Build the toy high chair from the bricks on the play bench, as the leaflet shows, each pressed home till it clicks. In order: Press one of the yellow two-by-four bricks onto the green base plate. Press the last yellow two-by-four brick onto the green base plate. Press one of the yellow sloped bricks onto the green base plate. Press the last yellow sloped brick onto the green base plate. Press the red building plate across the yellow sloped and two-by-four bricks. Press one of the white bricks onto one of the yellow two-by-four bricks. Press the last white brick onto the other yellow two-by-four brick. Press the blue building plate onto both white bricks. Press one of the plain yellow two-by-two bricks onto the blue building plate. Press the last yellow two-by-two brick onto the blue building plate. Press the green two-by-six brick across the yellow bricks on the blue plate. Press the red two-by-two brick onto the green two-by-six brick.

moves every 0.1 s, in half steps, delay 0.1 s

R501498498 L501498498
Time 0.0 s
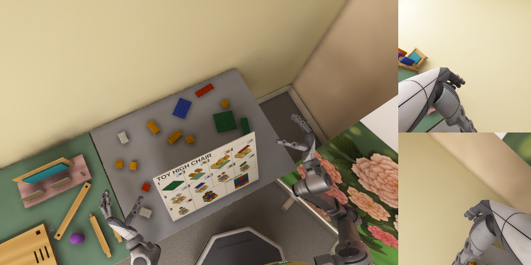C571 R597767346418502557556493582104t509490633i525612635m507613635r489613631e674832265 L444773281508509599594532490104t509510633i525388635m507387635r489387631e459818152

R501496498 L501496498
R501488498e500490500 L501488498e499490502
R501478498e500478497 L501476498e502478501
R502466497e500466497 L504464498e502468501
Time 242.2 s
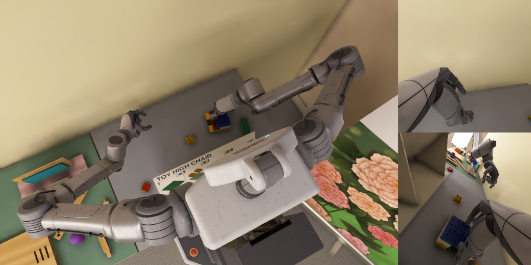C571 R539816377499600499402499478029t515519622i517580623m507548568r489546560e639722389 L455803366561573531545500411027t514479634i516419635m507453580r489457571e393733261

R500514500t500510498
R503520499t500511498i502490498
R503524499t500511499
R503526499499500502500
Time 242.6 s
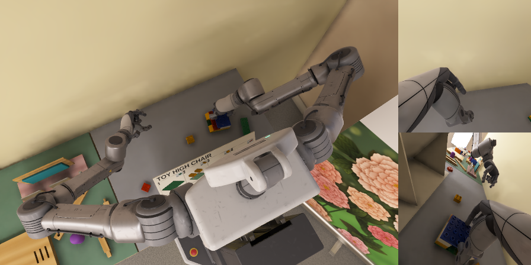C571 R539817377499600500402499478029t514518621i517579622m507548568r489546560e639723389 L455803366561573531545500411027t514479634i516419635m507453580r489457571e393733261

hold
hold
R504508500499498497500
R504492500
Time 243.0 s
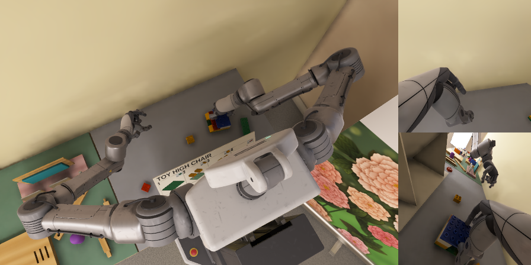C571 R539817377498600499402498479030t514517620i517579622m507548568r489546560e639723389 L455803366561573531545500411027t514479634i516419635m507453580r489457571e393733261

R503486499501500498500
R500482496 L502496496
R492482494e488488510
R486482493e482490513
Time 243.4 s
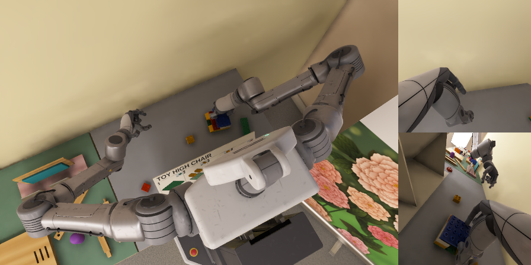C571 R539815377499600499402499479029t515519622i517580624m507548568r489546560e639721389 L455804366561573530545500411027t514479634i516419635m507453580r489457571e393733261

R484484496e486494511
R488488496
R495490497
R499492497
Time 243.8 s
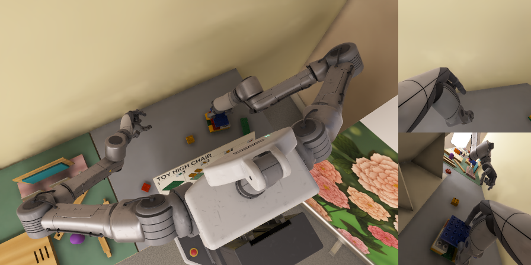C571 R536812377499600499402499479029t515519622i517580624m507548568r489546560e637720391 L455803366561573530545500411027t514479634i516419635m507453580r489457571e392733261

hold
hold
hold
hold
hold
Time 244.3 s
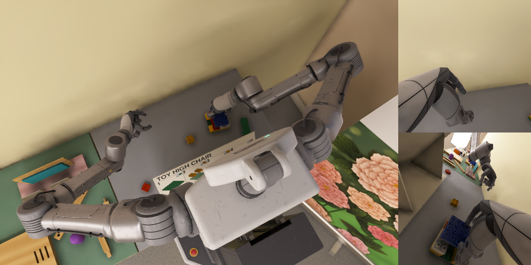C571 R536811376499600499402499479029t515519622i517580624m507548568r489546560e637719391 L455803366561573530545500411027t514479634i516419635m507453580r489457571e393733261

R509508500
R517516502499500502500
R519516503
R514512503
R509510500
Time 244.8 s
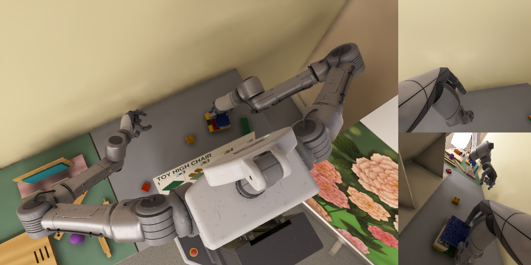C571 R538814377498600499402498479029t515519622i517580624m507548568r489546560e639720390 L455803366561573531545500411027t514479634i516419635m507453580r489457571e393733261

R503506499
R501504498
R500502500
hold
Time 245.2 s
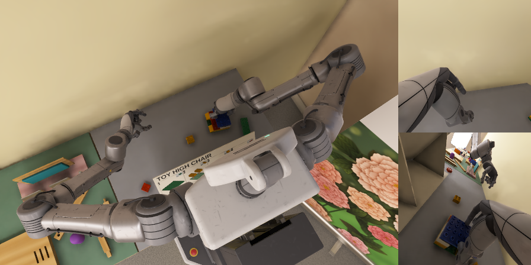C571 R539816377499600499402498479029t515519622i517580624m507548568r489546560e639720390 L455803366561573530545500411027t514479634i516419635m507453580r489457571e393733261

R498500499
hold
R499500497
R500498496
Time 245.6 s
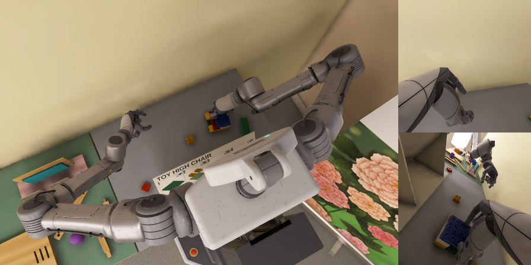C571 R539816378499600499402498479029t515519622i517580624m507548568r489546560e638721390 L455803366561573531545500411027t514479634i516419635m507453580r489457571e393733261

hold
R502500496
R504500497
hold
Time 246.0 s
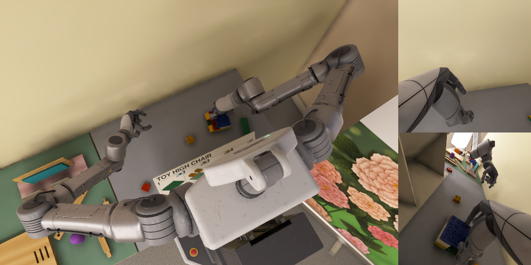C571 R539816377499600499402498479029t515519622i517580624m507548568r489546560e639721390 L455803366561573531545500411027t514479634i516419635m507453580r489457571e393733261

R503498499
hold
R502500501
R500502500
R499504497
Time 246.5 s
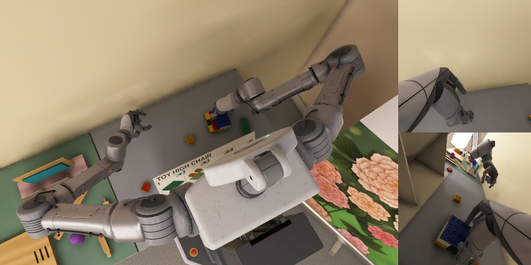C571 R539816377499600499402498479029t515519622i517580624m507548568r489546560e639721390 L455803366561573531545500411027t514479634i516419635m507453580r489457571e393733261

R499508497
R501514498
R501520498499502502500
R503526499
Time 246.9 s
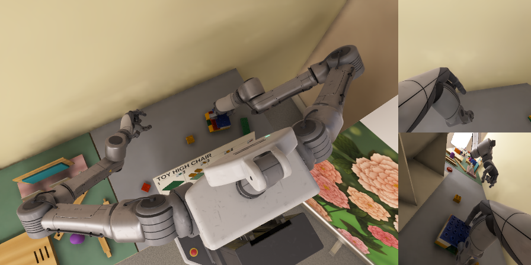C571 R539817377498600499402498478029t515519621i517580623m507548568r489546560e638722390 L455803366561573531545500411027t514479634i516419635m507453580r489457571e393733261

R504526497499500502500
hold
hold
hold
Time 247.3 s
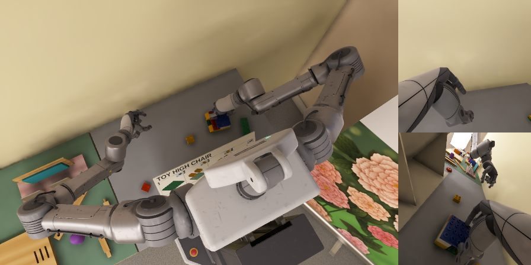C571 R539817377497600499402497479030t514517620i517579622m507548568r489546560e639722389 L455803366561573531545500411027t514479634i516419635m507453580r489457571e393733261

hold
R504508497
R504494497499500497500
R504486497
R499482497
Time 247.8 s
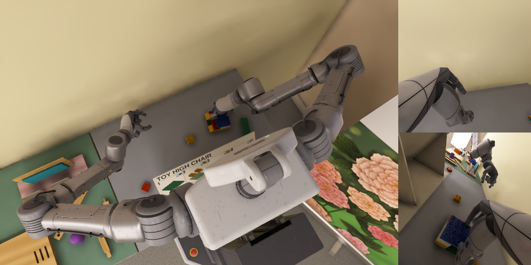C571 R539817377499600498402498479029t515519622i517580623m507548568r489546560e639721390 L455804366561573530545500411027t514479634i516419635m507453580r489457571e393733261

R492482494t501510498i501490497
R486482493t501510498
R485484495t500510498
R490486497t500510498
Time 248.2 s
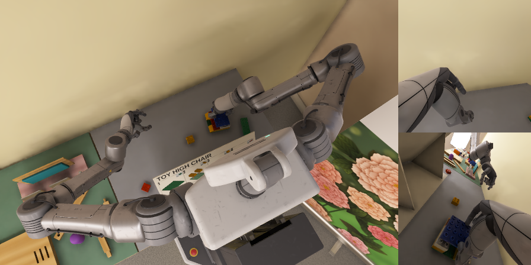C571 R537813377498600499402498479029t515519622i517580623m507548568r489546560e638720390 L455803366561573531545500411027t514479634i516419635m507453580r489457571e392733261

R495490497t500510498
Rt500510498
Rt500510498
Rt500510498
Rt500510498
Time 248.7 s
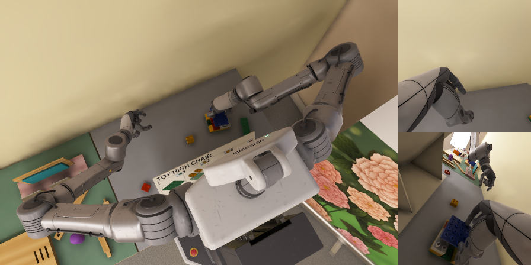C571 R536812377498600499402498479029t515519622i517580623m507548568r489546560e637720391 L455803366561573531545500411027t514479634i516419635m507453580r489457571e393733261

Rt500510498
Rt500510498
Rt500510498
Rt500510498
Rt500510498
Rt500510498
R509506500t500510498
R518512500t500510498
R518514500t500510498
R515512501t500510498
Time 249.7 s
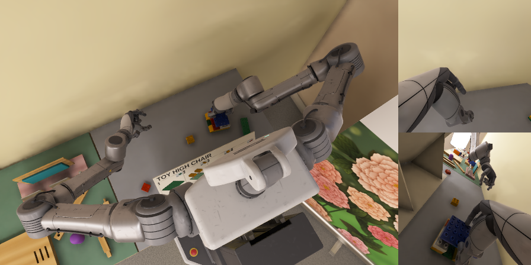C571 R537813377498600498402498479029t515519622i517580623m507548568r489546560e638720390 L455803366561573530545500411027t514479634i516419635m507453580r489457571e393733261

R509508500t500510498
R503506499t500510498
R498504499t500510498
R498504499t500510498
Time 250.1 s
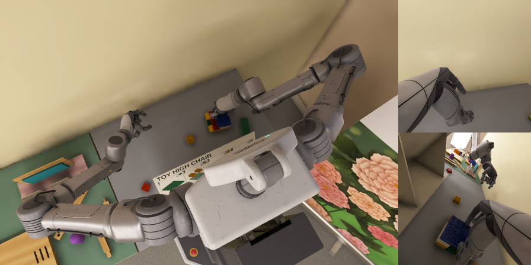C571 R539815377498600499402498479029t515519622i517580623m507548568r489546560e639720389 L455803366561573531545500411027t514479634i516419635m507453580r489457571e393733261

R499502497t500510498
R500500496t499510498
Rt499510498
R502498496t499510498
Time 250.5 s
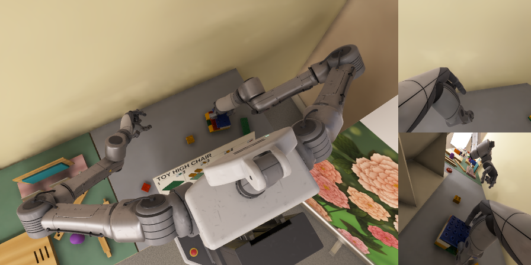C571 R539816377498600499402498479029t515519622i517580623m507548568r489546560e639721389 L455803366561573531545500411027t514479634i516419635m507453580r489457571e393733261

R504498497t499510498
Rt499510498
R503500499t499510498
R502500501t499510498
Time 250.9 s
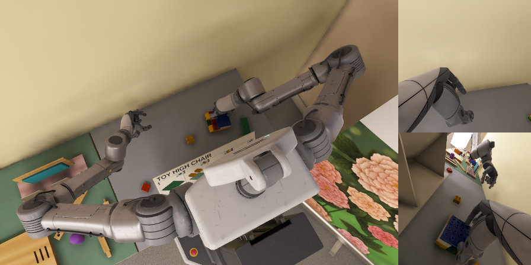C571 R539816377498600499402498479029t515519622i517580623m507548568r489546560e639721389 L455803366561573531545500411027t514479634i516419635m507453580r489457571e393733261

Rt499510498
R499498502t499510498
R498498499t499510498
R497500496t499510498
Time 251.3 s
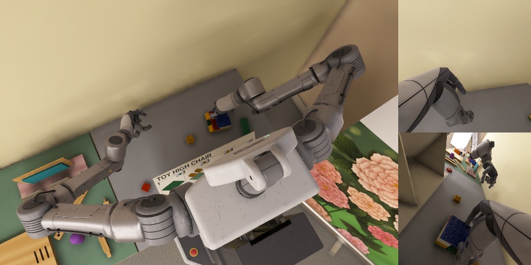C571 R539816377498600499402498479029t515519622i517580623m507548568r489546560e639721389 L455803366561573531545500411027t514479634i516419635m507453580r489457571e393733261

R500502496t499510498
R502504496t499510498
R502508496t499510498
R501514498t499510498
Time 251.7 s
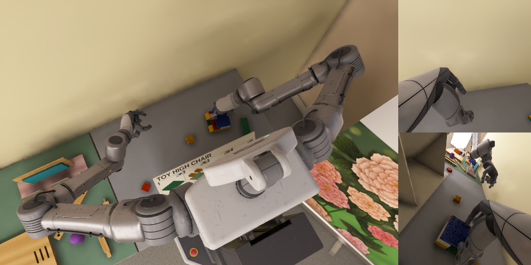C571 R539816377498600499402498479029t515519622i517580623m507548568r489546560e639722389 L455803366561573531545500411027t514479634i516419635m507453580r489457571e393733261

R501518498t499510498
R503524499t499511499
hold
R504522500497500501500
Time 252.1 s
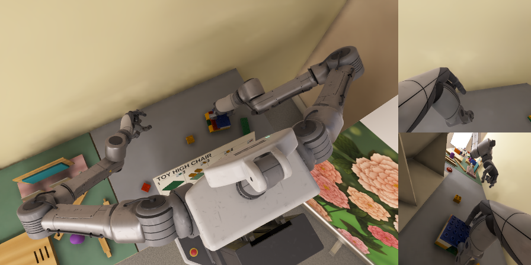C571 R539817377498600499402498479030t514517620i517579622m507548568r489546560e639722389 L455803366561573531545500411027t514479634i516419635m507453580r489457571e393733261

hold
hold
R504506497501500498500
R504490497
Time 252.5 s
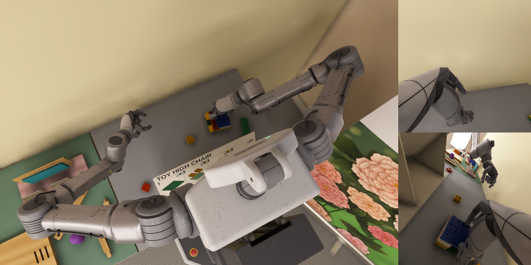C571 R539817377498600498402497479030t514517620i517579622m507548568r489546560e638722390 L455803366561573531545500411027t514479634i516419635m507453580r489457571e393733261

R503484499
R501480498
R492482494t500511498
R484484492t500511498
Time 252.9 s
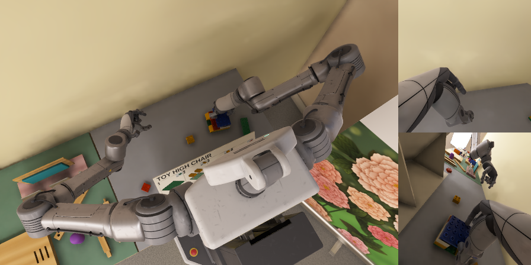C571 R539815377499600498402498479029t514519622i517580623m507548568r489546560e639720390 L455803366561573530545500411027t514479634i516419635m507453580r489457571e392733261

R485484495t500510498
R490486497t500510498
R495490497t500510498
R497494496t500510498
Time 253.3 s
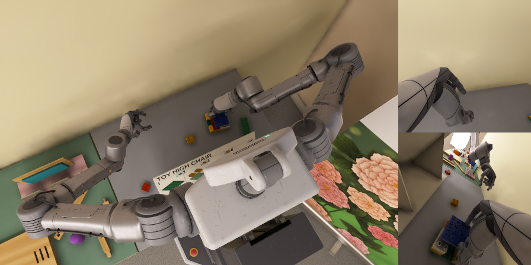C571 R536812376499600498402498479029t514519622i517580623m507548568r489546560e638720391 L455803366561573531545500411027t514479634i516419635m507453580r489457571e392733261

Rt500510498
Rt500510498
Rt500510498
Rt500511498
Rt500511498
Rt500510498
Rt500510498
Rt500510498
R503500499t500511498
R509506500t500511498
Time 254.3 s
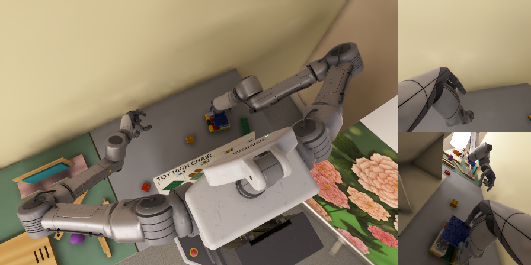C571 R536811376498600498402498479029t515519622i517580623m507548568r489546560e637720391 L455803366561573531545500411027t514479634i516419635m507453580r489457571e393733261

R515514501501498498500t500510498
R518516500499498497500t500510498
R513512500t500510498
R506508501t500511498
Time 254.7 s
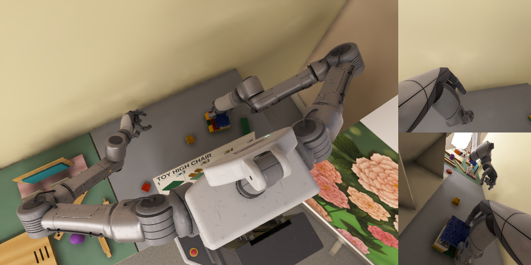C571 R538814377499600498402499478029t515519622i517580623m507548568r489546560e638719391 L455803366561573531545500411027t514479634i516419635m507453580r489457571e393733261

R503506499t500511498
R499504497t500510498
R500504496t500510498
Rt500511498
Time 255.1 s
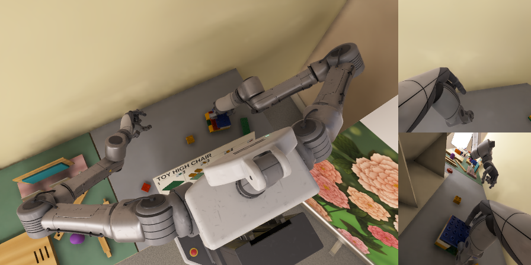C571 R539815377500600498402499478029t515519622i517580623m507548568r489546560e638720390 L455803366561573531545500411027t514479634i516419635m507453580r489457571e393733261

R504500497t500511498
R503498499t500511498
Rt500510498
R502498501t500510498
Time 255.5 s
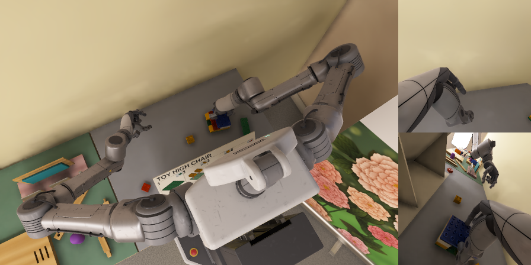C571 R539816377500600498402499478029t515519622i517580623m507548568r489546560e638720390 L455803366561573531545500411027t514479634i516419635m507453580r489457571e393733261

R499500502t500511498
Rt500511498
Rt500511498
R499498497t500511498
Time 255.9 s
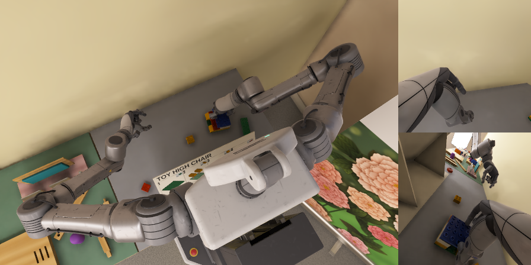C571 R539816377500600498402499478029t515519622i517580623m507548568r489546560e638720390 L455803366561573531545500411027t514479634i516419635m507453580r489457571e393733261

R498498495t500511498
Rt500510498
R502500496t500510498
R504502497t500511498
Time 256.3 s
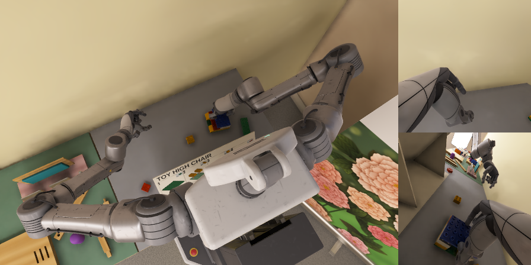C571 R539816377500600498402499478029t515519622i517580623m507548568r489546560e638721390 L455803366561573531545500411027t514479634i516419635m507453580r489457571e393733261

R503504499t500511498
R503510499t500511498
R501514498t500511498
R501518498t500511498i501491498
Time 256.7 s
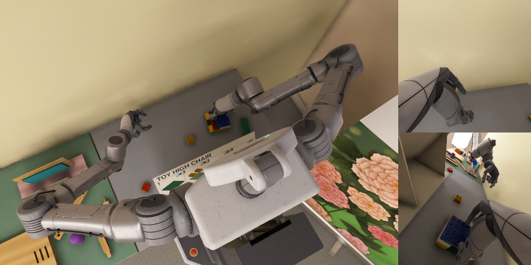C571 R539817377500600498402499478029t515519622i517580623m507548568r489546560e638721390 L455803366561573531545500411027t514479634i516419635m507453580r489457571e393733261

R503524499499500502500t500511498
R503524499t500512499i501491498
Rt501512500i501491499
hold
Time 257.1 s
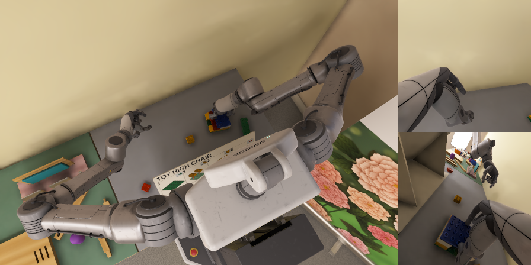C571 R539817377498600498402498478030t514517620i517579622m507548568r489546560e638722390 L455803366561573531545500411027t514479634i516419635m507453580r489457571e393733261

hold
R504506497
R504490497501500498500
R503484499
R499480497t501511499
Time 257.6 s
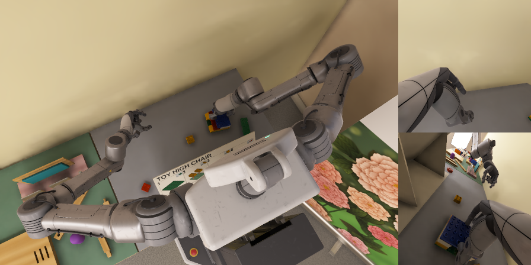C571 R539817377499600498402499478029t514519622i517579623m507548568r489546560e638721390 L455804366561573530545500411027t514479634i516419635m507453580r489457571e393733261

R492482494t501510498
R486482493t500510498
R485484495t500510498
R488486496t500510498
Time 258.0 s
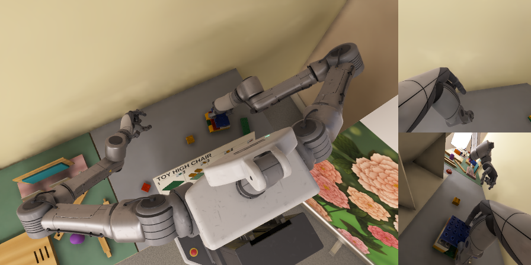C571 R537813376499600498402499478029t515519622i517580624m507548568r489546560e637720391 L455803366561573531545500411027t514479634i516419635m507453580r489457571e392733261

R494490499t500510498
Rt500510498
Rt500510498
R502498496t500510498
